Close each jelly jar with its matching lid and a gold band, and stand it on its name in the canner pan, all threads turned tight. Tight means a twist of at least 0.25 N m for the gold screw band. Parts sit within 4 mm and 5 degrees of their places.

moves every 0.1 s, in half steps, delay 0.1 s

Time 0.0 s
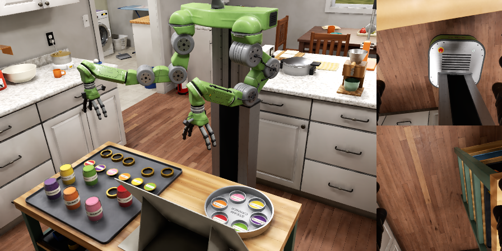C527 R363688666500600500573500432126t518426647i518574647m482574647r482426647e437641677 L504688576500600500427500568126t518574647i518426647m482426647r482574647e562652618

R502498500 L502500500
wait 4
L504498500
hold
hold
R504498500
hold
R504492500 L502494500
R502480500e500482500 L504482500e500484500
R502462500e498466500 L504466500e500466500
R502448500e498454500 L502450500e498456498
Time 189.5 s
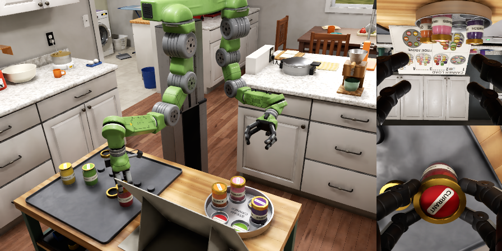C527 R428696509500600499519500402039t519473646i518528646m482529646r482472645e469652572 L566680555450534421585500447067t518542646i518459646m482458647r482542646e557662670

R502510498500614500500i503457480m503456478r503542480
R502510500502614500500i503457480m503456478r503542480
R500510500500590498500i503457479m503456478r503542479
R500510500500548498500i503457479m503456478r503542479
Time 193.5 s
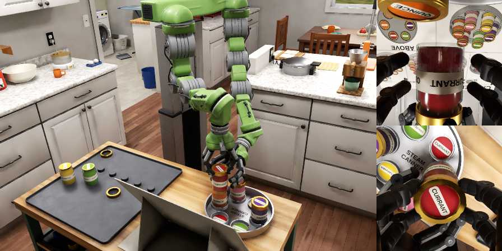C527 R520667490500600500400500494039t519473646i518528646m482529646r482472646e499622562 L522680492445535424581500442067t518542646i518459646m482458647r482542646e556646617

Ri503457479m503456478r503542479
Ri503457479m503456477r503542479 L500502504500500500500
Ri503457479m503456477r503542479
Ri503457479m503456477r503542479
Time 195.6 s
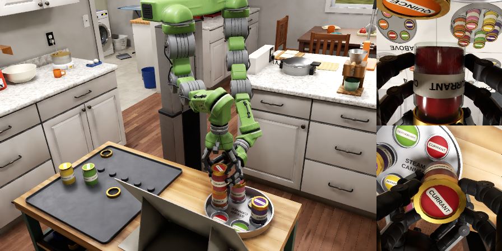C527 R520667490500600500407500536039t519473646i518528646m482529646r482472646e499624562 L521680491445535424581500442049t518532646i518467646m482467646r482533646e555644615

R500496504500610500500i504457480m503456478r503542479e500512496
R500496504500616500500i504457480m503456478r503542479e500504496
R500496504500616500500i504457480m503456478r503542479e500498498
R500496506500616500500i504457479m503456477r503542479e500498498
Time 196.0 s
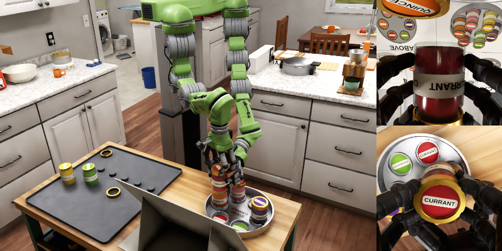C527 R520667490500600500452500588039t519473646i518528646m482529646r482472646e499626561 L521680491445535424581500442049t518532646i518467646m482467646r482533646e556644615

R500496506500616500500i504457479m503456477r504542479e500500498
R500498504500616500500i504457479m503456477r504542479e502502496
R500498504502616500500i504457480m503456478r504542479e502500496
R500496504502616500500i504457480m503456478r504542479e502498494 L500496504
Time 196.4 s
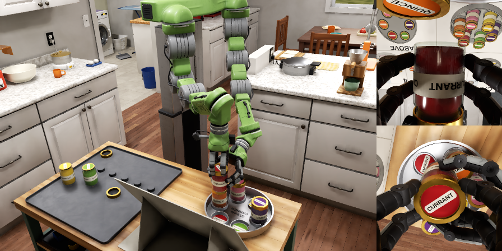C527 R520667490500600500541500591039t519473646i518528646m482529646r482472645e499626562 L521680491445535424581500442049t518532646i518467646m482467646r482533646e556644615

R502496504500616500500i504457479m503456477r504542479e500496496
R502496504500616500500i504457479m503456477r504542479e500498498
R502496504500616500500i504457479m503456477r504542479e500500496
R500498504500616498500i504457479m503456477r504542479e500500496
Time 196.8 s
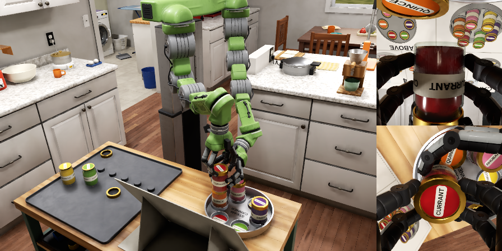C527 R520667490499600500594501533039t519473646i518528646m482529646r482472645e500626562 L521680491445535424581500442049t519532646i518467646m482467646r482533646e556644615

R502496502500616498500i504457479m503456478r504542479e500498496
R500496502500608500500i504457479m504456478r504542479
R502496502500598500500i504457479m504456477r504542479e502502492
R502496502500582500500i504457479m504456477r504542479
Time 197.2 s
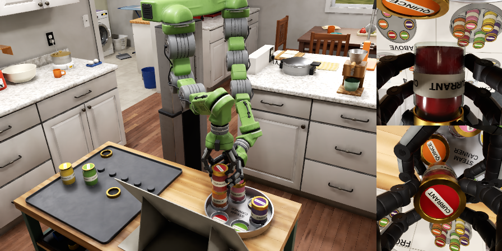C527 R520667490499600500594501466039t519473646i518528646m482529646r482472645e500627561 L521680491445535424581500442049t519532646i518467646m482467646r482533646e556644615

R500496502500566498500i504458479m504456477r504542479e500498496
R500496502500550498500i504458480m504456478r504542479e500496496
R500496502500538500500i504458480m504456478r504542479 Li500541484m500540484
R500496502498524500500i504458480m503456478r504542479
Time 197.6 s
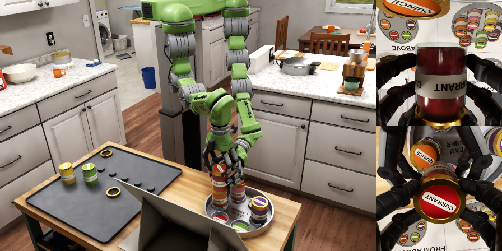C527 R521667490500600501572501431039t518473646i518528646m482529646r482472645e500626561 L521680491444535425580500440049t518534646i518469644m482469645r482535647e556643615

R500496504500496500500i504458480m503456478r504542479 L500496504500500500500t500467488i500539485m500538485r500454479
Ri504458480m503456478r503542479
Ri504458480m503456478r503542479
Ri503458480m503456478r503542479
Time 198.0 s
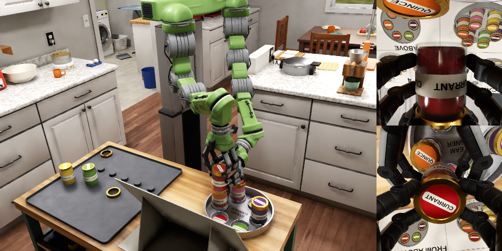C527 R521667490500600501573501432039t518473646i518528646m482529646r482472645e500626561 L521680491442535426579500438049t518534646i518469644m482469645r482535647e556642614

Ri503458480m503456478r503542479
Ri503458480m503456478r503541479 Lt500475493i500531491m500530491r500464487
R500496504498502498500i503458480m503456478r503541479 Lt500491498i500511498m500511498r500487497
R500494504498500498500i503458480m503456478r503541480 L500496504498496502500t500501500i500500501m500500501r500501500
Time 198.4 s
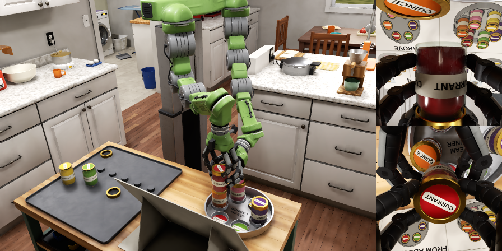C527 R521667490500600501573501432039t518473646i518528646m482529646r482472645e500626561 L521680491442535426579500438049t518534646i518469645m482469645r482535647e556642614

R500494504498500500500i503458480m503456478r503541480 Lt500501500i500499500m500499500r500501500
R500496504500500500500i503458480m503456478r503541480 Lt500501500i500498500m500499500r500501500
R500496504i503458480m503457478r503541479 Lt500501500i500498500m500498500r500501500
Ri503458480m503457478r503541479 L504498508t500505500i500494500m500493500r500505500
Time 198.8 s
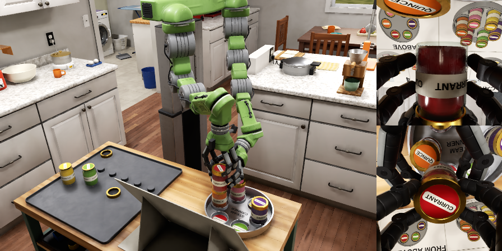C527 R521667490500600501574501433039t518473646i518528646m482529646r482472646e500626561 L521680491443534425580500439055t518538646i518467645m482467645r482538647e556643614

R500494502498502500500i503458480m503457478r503541479 L521498531t500506500i500492501m500491501
R500494500i503458481m503457479r503541480 L541500560t500504500m500493501
R497494482i503458481m503457479r503541480 L560500585t500501500r500501499
R494500464500498500500i503458481m503457479r503541480 L570498595i500498501
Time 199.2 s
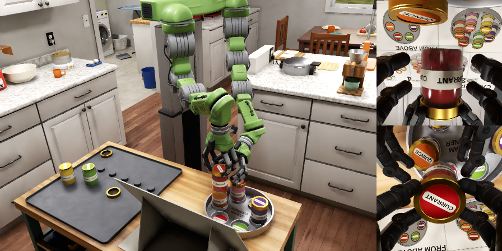C527 R520667489500600500573500432039t518473646i518528646m482529646r482472646e500626560 L528680501444535425580500440067t518543646i518459646m482459646r482542647e559650625

R492530454498496500500i503458480m503457479r503541480 L572498599
R494564460498494500500t499530488i503458480m503457479r503541480 L572500597
R495574476i503458480m503457479r503540480 L570500595
R496560492i503458480m503457479r503540480 L568500593
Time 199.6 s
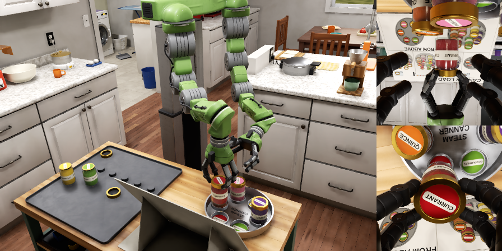C527 R519678480500600501575501434039t519473646i518528646m482529646r482472646e500630553 L543680520444535425580500440068t518542646i518458647m482459646r482542646e562658644

R498532502i503458481m503457479r503540481 L558498583
Ri503458481m503457479r503540481 L545498566
Ri503458481m503457479r503540481 L526498539
Ri503459480m503457479r503540480
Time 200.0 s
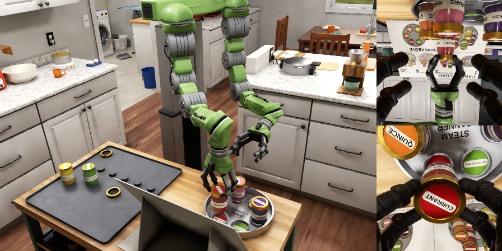C527 R519682480500600500575500434039t519473646i518528646m482529646r482472646e500633554 L552680533444534425580500440068t518542646i518458647m482459646r482542646e562661654

R500498502500498500500i503459481m503458480r503540481
Ri503459481m503458480r503540481
R500496502i503458481m503457479r503540481
Ri503458481m503457480r503540481
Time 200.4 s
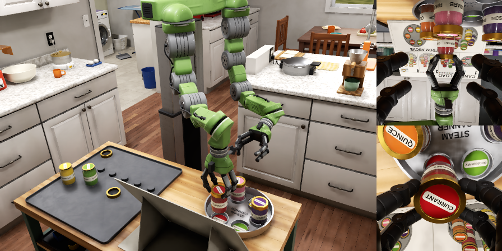C527 R519682480500600500576500435039t519473646i518528646m482529646r482472646e500633554 L553680533443534425580500440068t518542646i518458647m482459646r482542646e562660653

Ri503459481m503458480r503540481
Ri503459481m503458480r503540481
Ri503459481m503458480r503540481
Ri503459481m503458480r503540481
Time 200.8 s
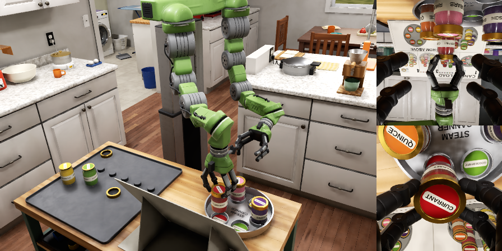C527 R519682480500600500576500435039t519473646i518528646m482529646r482472646e500633554 L553680533443534425580500440068t518542646i518458647m482459646r482542646e562660653

R500500502i503459481m503458480r503540481
R500516504i503459481m503458480r503540481
R500532508i503459481m503458480r503540481
R500538508i503459481m503458480r503540481
R500534506i503459481m503458480r503540481
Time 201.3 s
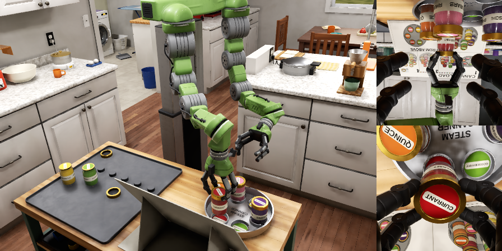C527 R519686480500600500576500435039t519473646i518528646m482529646r482472646e500635554 L553680533443534425580500440068t518542646i518458647m482459646r482542646e562660653

R500526504i504459481m503458480r503540481
R500522504i504459481m503458480r503540481
R500518504i504459481m503458480r503540481
R500514504i504459481m503458480r503540481
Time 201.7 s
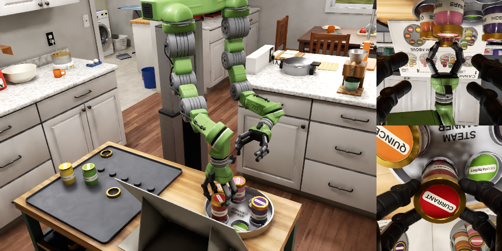C527 R519693480500600500576500435039t519473646i518528646m482529646r482472646e500639555 L553680533443534425580500440068t518542646i518458647m482459646r482542646e562660653

R500510504i504459481m503458480r503540481
R500506504i504459481m503458480r503540481
Ri504459481m503458480r503540481
Ri504459481m503458480r503540481
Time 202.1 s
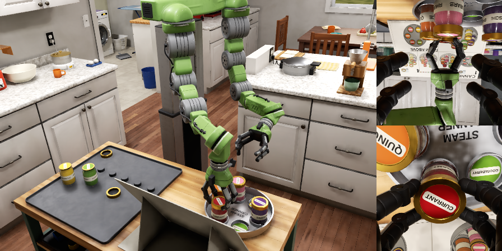C527 R519696481500600500576500435039t519473646i518528646m482529646r482472646e500640555 L553680533443534425580500440068t518542646i518458647m482459646r482542646e562660653

Ri504459481m503458480r503540481
Ri504459481m503458480r503540481
R500500502t499523492i503467488m503466487r503532488
Rt500508498i501488497m501488497r501512497
R498498504t500499500i500501500m500501500r500500501
Rt500499500i500501500m500501500r500499500
Rt500498500i500501500m500501500r500499500
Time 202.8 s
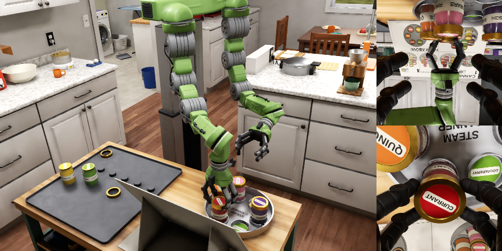C527 R519696481500600500576500435044t519471646i518531646m482531646r482470646e500640555 L553680533443534425580500440068t518542646i518458647m482459646r482542646e562660653

Rt500498500i500501500m500501500r500498500
Rt500494500i500505500m500505500r500495500
Rt499490500i500508500m500508500r500491500
Rt499493500i500508500m500508500
Ri500504500m500503500r500496500
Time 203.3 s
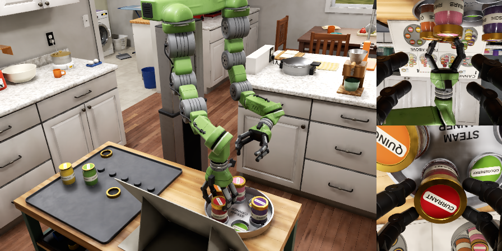C527 R519696481500600500576500435054t519465647i518535646m482535646r482466646e500640555 L553680533443534425580500440068t518542646i518458647m482459646r482542646e562660653

L504498504
Ri500499500 L523498515500494500500
L547498526500486500500
L574498539500476500500
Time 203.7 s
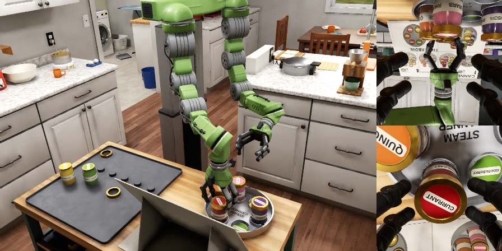C527 R519696481500600500576500435061t518462646i518539646m482539646r482462646e500640555 L556680535445534424581500442068t518542646i518458647m482459646r482542646e562661656

R500496504 L592496548498472500500
L602498553500470500500
R500496502 L602498553500468500500
R500496502 L604498551500468500500
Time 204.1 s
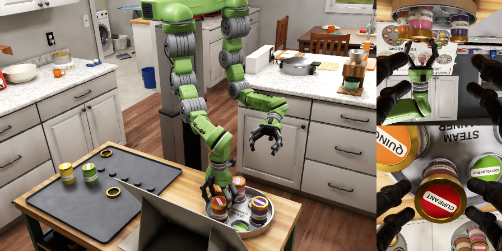C527 R519696481500600500576500435061t518462646i518538646m482539646r482462646e500640555 L575679544461534415591500459068t518542646i518458647m482459646r482542646e560662665

R500492502 L604498551500468500500
R496470504500498500500 L604498551500468500500
R486446509500494500500e496474504 L604498553500468500500e493502512
R451442524500484500500e496480504 L604498553498468498500e491498512
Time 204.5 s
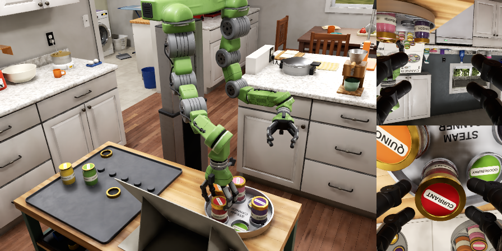C527 R518692481500600500576500436060t518462646i518538646m482539646r482462646e499637556 L597679553481535408598501480068t518542646i518458647m482459646r482542646e558662670

R416454542500472500500 L604496553498466498500
R391476553500466500500 L604498553500466500500
R383490557500464500500 L604498551500466500500
R383498555502466502500 L604498551500468500500
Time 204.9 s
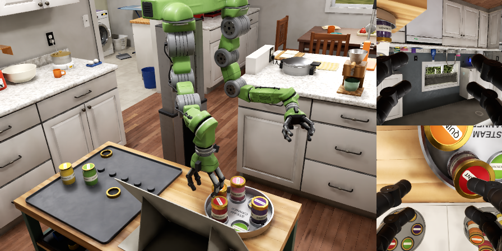C527 R502684489501600499587499451060t518462646i518538646m482539646r482462646e491638566 L619679564502534406600500502068t518542646i518458647m482459646r482542646e557662671

R383500553502466502500 L604498549500468500500
R385502553502464502500 L606498549502468500500
R383502555502464502500 L602498547502468498500
R383500557502466502500 L586498542500472498500
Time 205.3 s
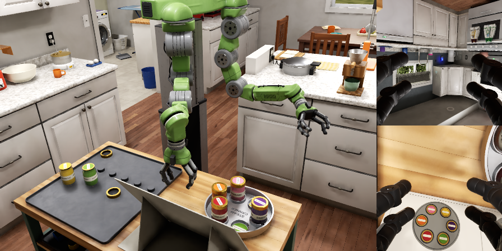C527 R478684499501600499597499474060t518462646i518538646m482539646r482462646e485638576 L640679573522534409597501523068t518542646i518458647m482459646r482542646e561662669

R381500557502466502500e478478535 L565498533500478500500e508502496
R381500555500464502500e481482529 L535500520500486500500
R381500555500464502500e479498519
R383500555502464502500e477504513 Le502496498
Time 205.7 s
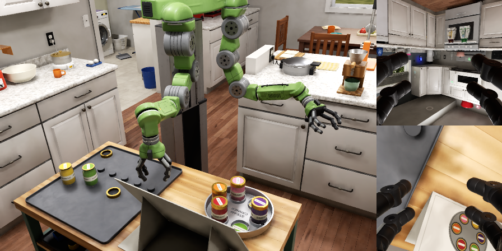C527 R455684510501600499600499499060t518462646i518538646m482539646r482462646e480635582 L652679579533534412593500535068t518542646i518458647m482459646r482542646e563662669

R383500555502466502500 L500498500
R381500555502466502500
R385500555500466502500e468496499 L500498502
R402500548500470502500e470500497 Le500498500
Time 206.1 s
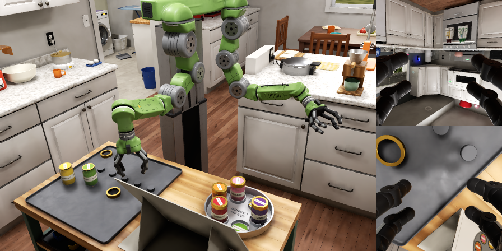C527 R431684521501600500597499523060t518462646i518538646m482539646r482462646e474634583 L652679579534534412593500536068t518542646i518458647m482459646r482542646e563662669

R424502537500478502500
R457500522502488502500
hold
hold
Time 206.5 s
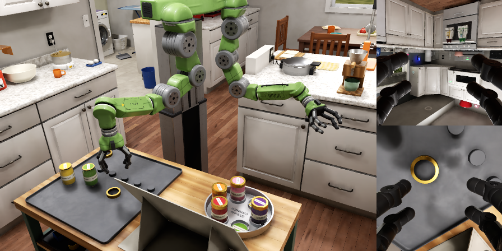C527 R419685527501600500594499535060t518462646i518538646m482539646r482462646e471634582 L652678579534534412593500536068t518542646i518458647m482459646r482542646e563662669

hold
R500498502
hold
R498500500 L500500502
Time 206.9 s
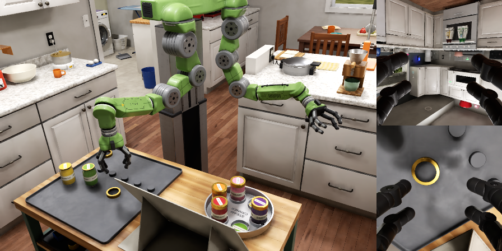C527 R419685527500600501594500535060t518462646i518538646m482539646r482462646e471634582 L652679579534534412593500536068t518542646i518458647m482459646r482542646e563662669

hold
hold
hold
hold
B502501493
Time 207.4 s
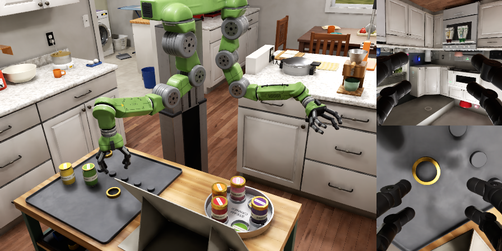C527 R419685527500600501594500535060t518462646i518538646m482539646r482462646e471634582 L652679579534534412593500536068t518542646i518458647m482459646r482542646e563662669

B505503482
B510506468
B514508456
B517510444
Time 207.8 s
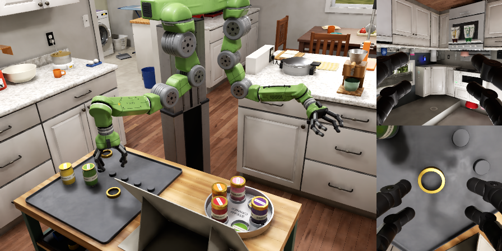C527 R412685534501600500596499528060t518462646i518538646m482539646r482462646e469634584 L649678567527534410596500528068t518542646i518458647m482459646r482542646e568662663

B519511434
B522512427
B524513422
B524514420
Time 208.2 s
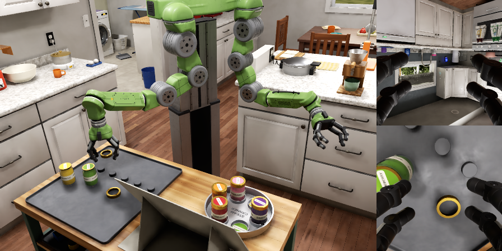C527 R403685549500600500599500511060t518462646i518538646m482539646r482462646e467634589 L642679541511534407599500511068t518542646i518458647m482459646r482542646e576662652

L500500500 B524513419
B524513422
B523512427
B520511434
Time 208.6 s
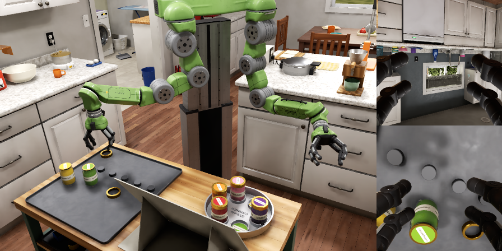C527 R393685572501600500599500488060t518462646i518538646m482539646r482462646e465634596 L625679510490534407599500489068t518542646i518458647m482459646r482542646e586662633

B517509442
B513508454
B510506467
B506504481
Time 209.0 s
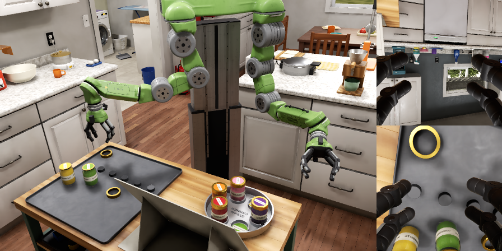C527 R390685589501600500596500472060t518462646i518538646m482539646r482462646e464634602 L608679490475534410596500473068t518542646i518458647m482459646r482542646e590662617

hold
hold
hold
hold
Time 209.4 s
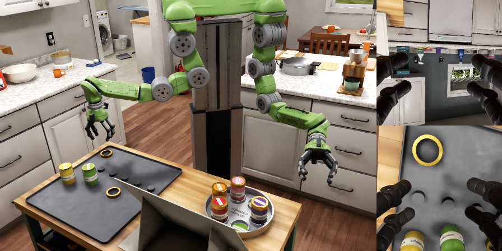C527 R390685591501600500596500471060t518462646i518538646m482539646r482462646e465634603 L607679489473534410596500472068t518542646i518458647m482459646r482542646e590662615

hold
hold
R499498520500476500500
R494502542500450502500
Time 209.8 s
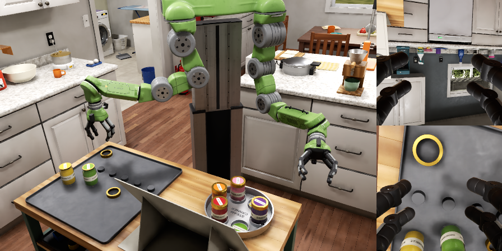C527 R390685592501600500597500477060t518462646i518538646m482539646r482462646e465634603 L607679489473534410596500472068t518542646i518458647m482459646r482542646e591662615

R492524552500420502500
R492550548500402500500
R496574534500392500500
R497580518500394500500
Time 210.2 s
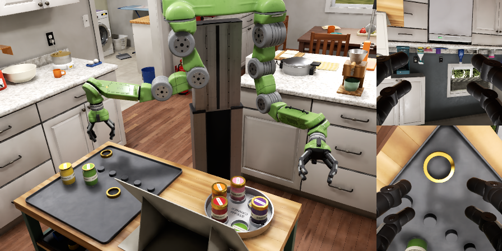C527 R388694601500600500592500540060t518462646i518538646m482539646r482462646e464634605 L607679489473534410596500472068t518542646i518458647m482459646r482542646e591662615

R500576506500414500500
R500560502500442502500
R502534502500470502500
hold
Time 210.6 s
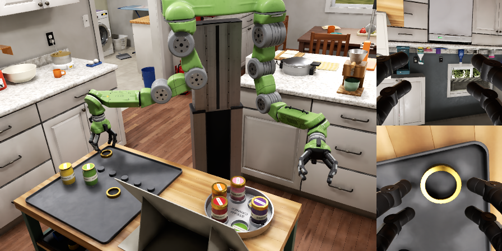C527 R388706601501600500565499576060t518462646i518538646m482539646r482462646e464638605 L607679489473534410596500472068t518542646i518458647m482459646r482542646e591662615

hold
hold
R502512502
R502526504
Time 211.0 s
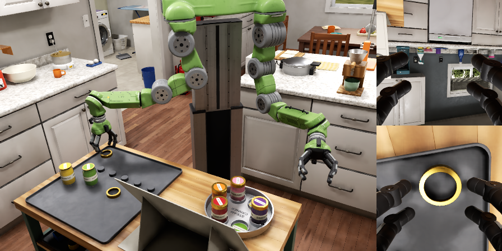C527 R388707601500600500565499576060t518462646i518538646m482539646r482462646e464638605 L607679489473534410596500472068t518542646i518458647m482459646r482542646e591662615

R502534504
R500532504
R502526504
R502516502
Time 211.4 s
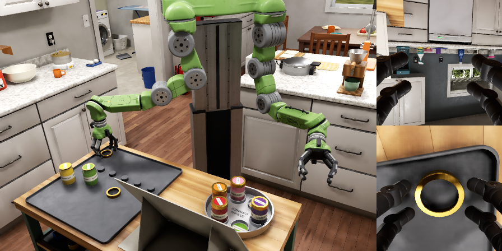C527 R388713602501600500565499576060t518462646i518538646m482539646r482462646e464640605 L607679489473534410596500472068t518542646i518458647m482459646r482542646e590662615

R502508502
hold
hold
Rt500503500i500497500m500497500r500503500
Rt500508500i500492500m500492500r500508500
